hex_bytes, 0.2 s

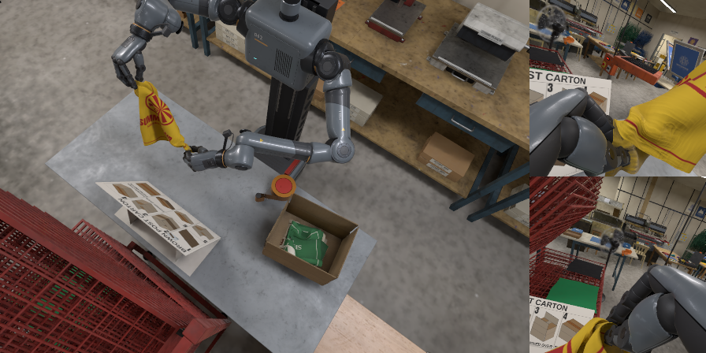R -355 785 667, 3 90 -44, -76 -27 -59, 0, tips 16 36 125, 24 50 125, 6 52 126, -13 48 121. L -210 997 556, -57 49 66, 77 5 63, 0, tips 16 -39 124, 24 -50 125, 6 -49 126, -13 -48 121. Base. Camera 1299, 6 91 42, 100 -7 0

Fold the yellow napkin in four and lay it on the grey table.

7847EE862871911804FFF80080080080080080080080080080080080086B81E72A88268A80EFFF800800800800800800800800800800800800800800800
